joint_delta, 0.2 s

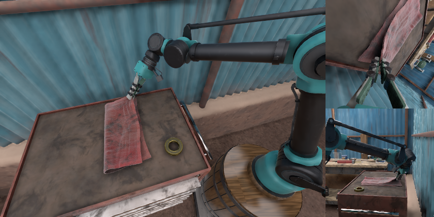R joints -51 27 108 42 80 4, 530 626 68, -41 54 -74, -53 52 67, 5. Camera 62 498 537, 63 -3 -78, -5 -100 0

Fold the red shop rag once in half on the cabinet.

R500498498452477441502
